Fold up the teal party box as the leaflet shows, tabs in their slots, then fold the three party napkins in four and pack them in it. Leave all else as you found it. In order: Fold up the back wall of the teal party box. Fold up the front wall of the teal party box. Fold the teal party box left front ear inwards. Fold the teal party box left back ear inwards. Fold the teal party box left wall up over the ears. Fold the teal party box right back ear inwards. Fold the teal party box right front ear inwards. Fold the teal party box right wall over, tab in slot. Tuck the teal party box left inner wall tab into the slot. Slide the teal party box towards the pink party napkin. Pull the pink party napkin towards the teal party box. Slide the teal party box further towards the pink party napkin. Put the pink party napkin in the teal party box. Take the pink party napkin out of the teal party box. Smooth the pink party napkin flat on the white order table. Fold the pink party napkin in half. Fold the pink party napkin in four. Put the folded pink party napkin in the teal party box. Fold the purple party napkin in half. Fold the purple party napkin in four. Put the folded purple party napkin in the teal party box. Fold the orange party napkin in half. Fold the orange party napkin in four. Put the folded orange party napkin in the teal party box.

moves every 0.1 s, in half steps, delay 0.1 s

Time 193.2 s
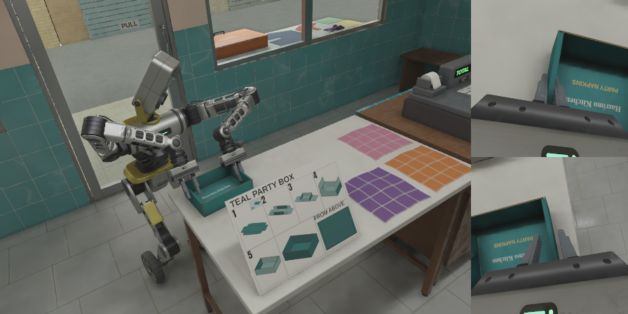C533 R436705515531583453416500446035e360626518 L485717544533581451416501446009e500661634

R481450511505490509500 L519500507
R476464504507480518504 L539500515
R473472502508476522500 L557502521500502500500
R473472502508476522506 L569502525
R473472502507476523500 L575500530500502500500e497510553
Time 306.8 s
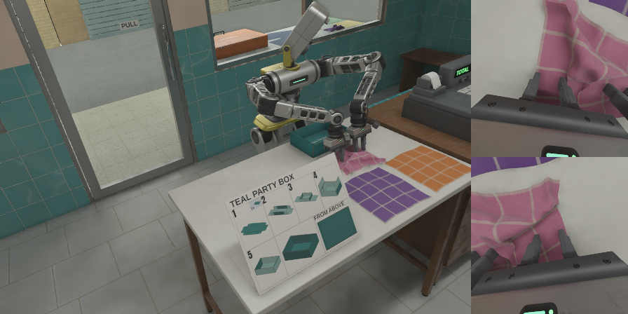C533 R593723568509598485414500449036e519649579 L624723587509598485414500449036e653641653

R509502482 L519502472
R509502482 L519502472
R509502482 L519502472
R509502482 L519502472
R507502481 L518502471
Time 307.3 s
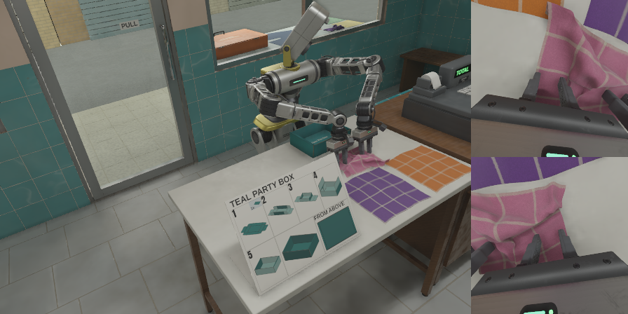C533 R596723563509599485414500449036e522651579 L629723580509599485414500449036e651645650

R507502481 L518500471
R509502482 L520500470
R508498483 L518496473
R503474490 L511472486e492486497
R494446501 L503444502e503464510
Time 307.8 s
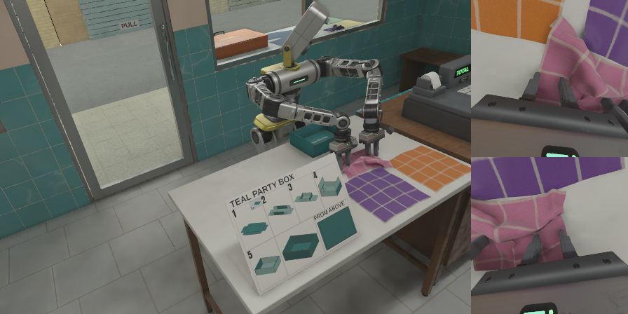C533 R597721559509599486414500449036e523651580 L633721573509599486414500449036e649647648

R481436515 L489436527e516456522
R466446527 L477448546e521454532
R463454532 L472454552e520454533
R460454532 L471454554e517456533
R463454532 L470454555e516462532
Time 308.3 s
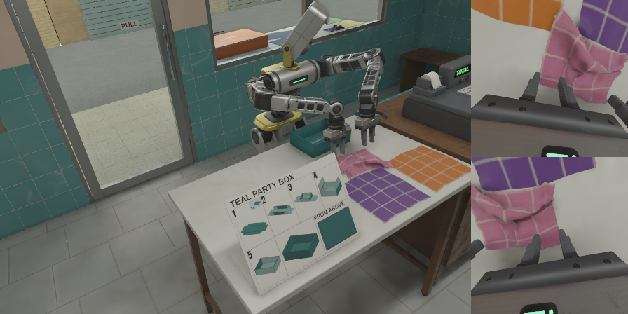C533 R589707566509598485414500449036e513642580 L628706584509598485414500449036e653634656

R464458530 L471458551e511464531
R478474518 L483476532
L494492511
hold
hold
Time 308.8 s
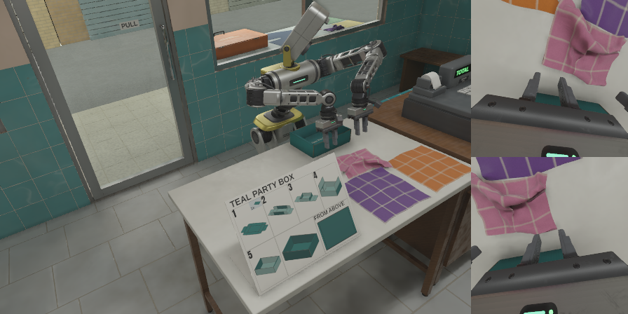C533 R584701570509598485414500449036e508639580 L624701592509598485414500449036e655629660

R506528502 L504530488
R512558504 L508558476
R515574504 L511572473
R515568504 L511568476
R509558505e518520496 L505558484e492530481
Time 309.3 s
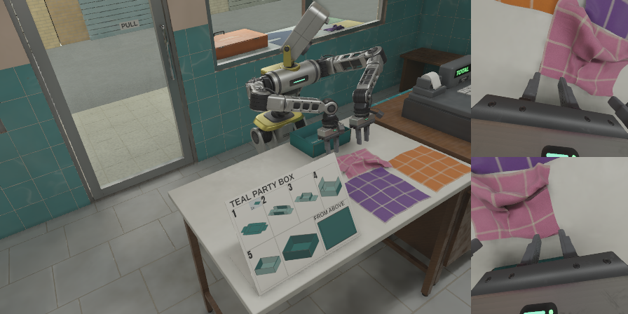C533 R587714571509599485414500449036e512645579 L626714587509599485414500449036e654638655

R505548504 L501548493e494518488
R502536501 L500536497
R500526500 L500528500
R500514500 L500514500
hold
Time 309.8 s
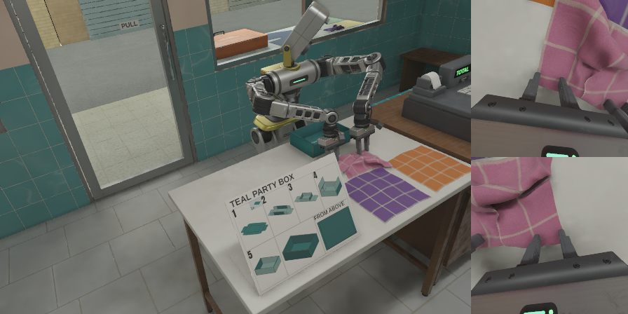C533 R588723571509598485414500449036e514648579 L626723586509598485414500449036e653642653

hold
R500502500
hold
L500502500
R500502500500500500492 L500502500500500500492
hold
R500502500500500500494 L500502500500500500494
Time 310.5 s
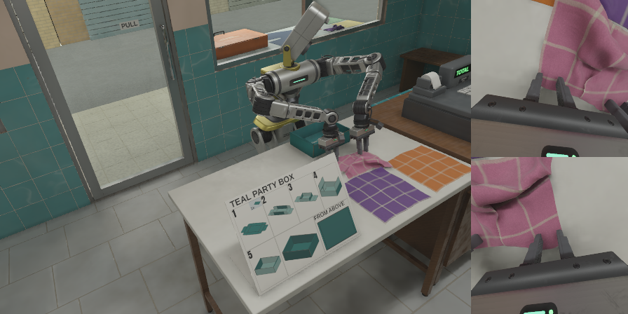C533 R588723571509598485414500449028e514648579 L626723586509598485414500449028e653642653

hold
R500502500500500500492 L500502500500500500492
hold
R500502500500500500496 L500502500500500500497
hold
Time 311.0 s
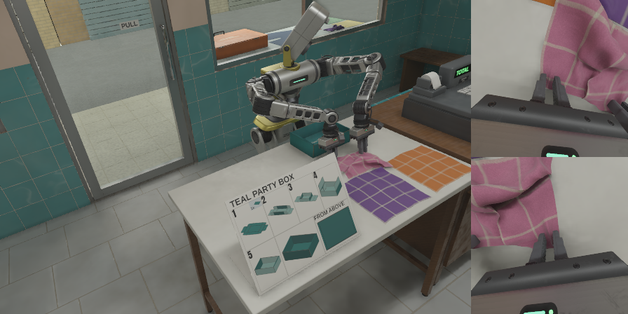C533 R588723571509598485414500449011e514648579 L626723586509598485414500449012e653642653

R498502499500500500496 L501502498500500500495
hold
R500502500502500501497 L500502500500500500497
hold
R500502500500500500500
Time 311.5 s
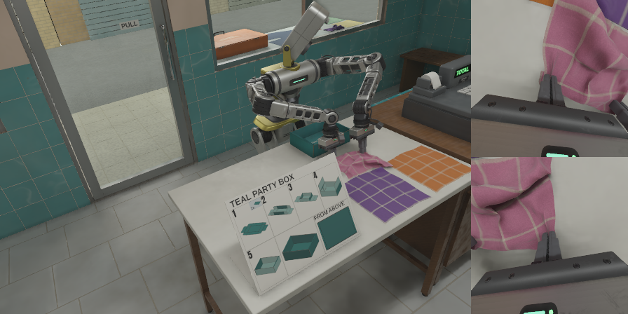C533 R588723571509599486414500449002e514648579 L626723585509598485414500449002e653642653

hold
hold
R502490497501500498500 L503492500500500503500
R502476494502500497500 L503480500499500504500
R502468494502500497500 L502474497498500503500
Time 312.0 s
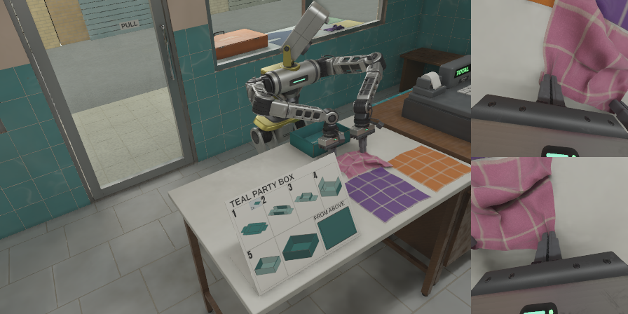C533 R588721571510599486414501449002e513647579 L626721585507599485414498449002e654641654

R504464495501500496500 L500470497496500502500
R507450491499500492500 L502458494493500502500
R511434486496500489500 L505446494489500501500
R511428486494502488500 L508440493487498500500e509466525
R511428486494502488500 L506438492487498500500e507466523
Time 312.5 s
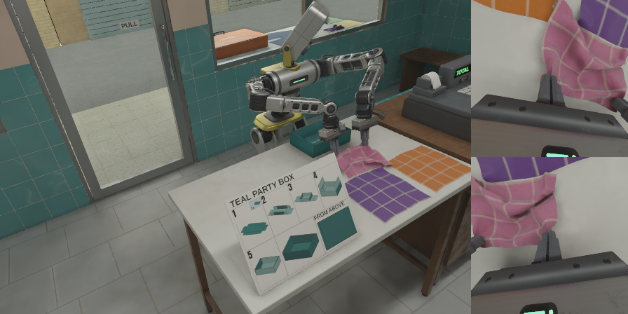C533 R590706568517597484414507450002e509642580 L627709584506597477414493449002e656636658

R511428486494500488500 L506438489487500500500e507470523
R512428484493500489500 L507440491487500500500e507474523
R511428483493502489500 L506442492487498500500e507478523
R512426481493502487500 L507440491486498499500e506476522
R518426473491502488500 L513434480484498498500e499476517
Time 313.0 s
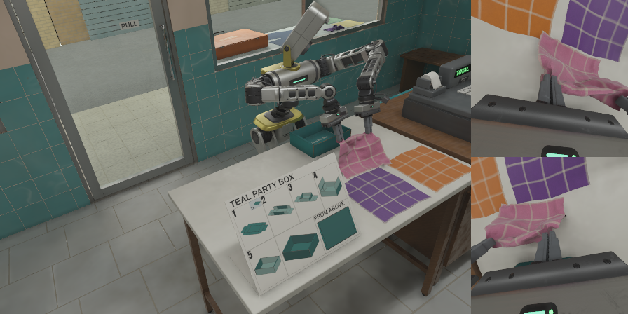C533 R593686563528593478414513450002e506635581 L629692582506593465415487449002e658628664

R525424464490502490500 L519430469485498496500e494478511
R527424458489502489500 L523428464486498495500e492482504
R527424458489502489500 L523426464486498495500e489480501
R527424458487502490500 L523428464484498495500
R526430460487502490500 L523432464484498495500
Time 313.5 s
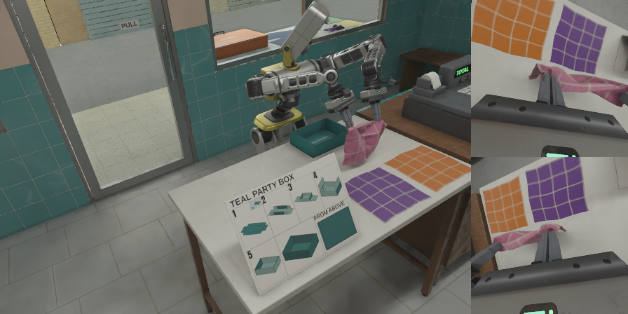C533 R600666553536588468415516450002e510629584 L634673573511587453415483450002e656623666

R525456461489502491500 L523460464488498496500
R522486462492502494500 L521488463491498495500
R522502462494502495500 L522504462494498495500
R521504463494502495500 L521504463494498495500
R523502464494502495500 L521502463492498497500
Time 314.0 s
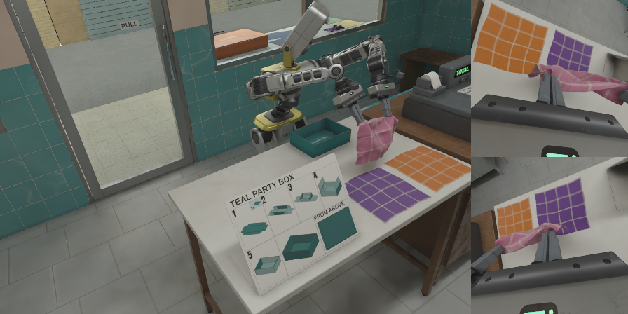C533 R606660542540583461415518450002e516629584 L640668563515583446415483450002e653625661

R520502467492502497500 L520502467492500497500e489506481
R513500480 L513502480
R503500492498500499500 L505498494498500499500
hold
hold
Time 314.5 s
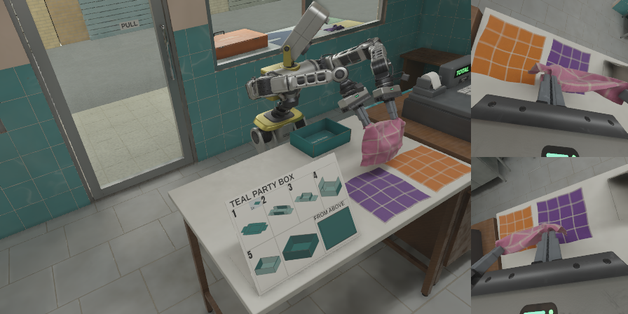C533 R609660538541581458415517450002e519631584 L643668558517581443415483450002e651626659

hold
hold
hold
hold
hold
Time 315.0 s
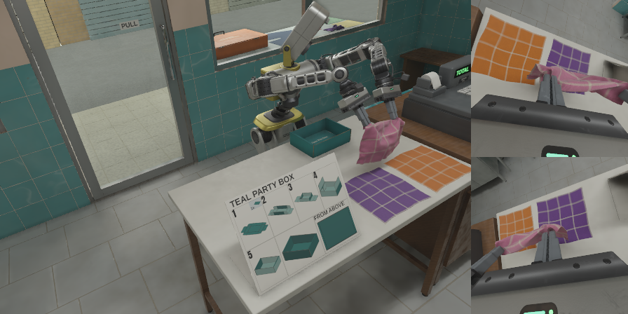C533 R609660538541581458415517450002e519631584 L643668558517581443415483450002e651626659

hold
hold
hold
hold
hold
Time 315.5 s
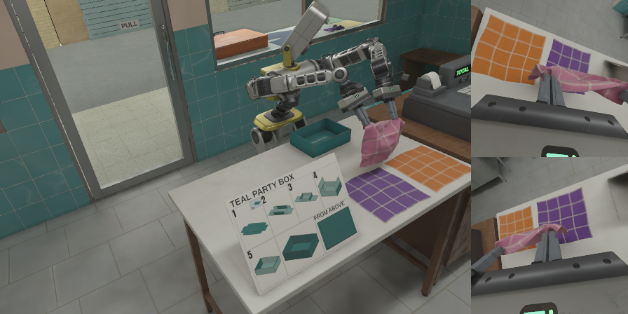C533 R609660538541581458415517450002e519631584 L643668558517581443415483450002e651626659

hold
hold
hold
hold
hold
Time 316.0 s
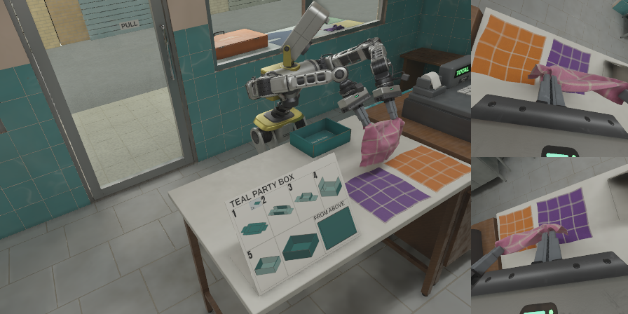C533 R609660538541581458415517450002e519631584 L643668558517581443415483450002e651626659

hold
hold
hold
hold
R501518498 L500516497
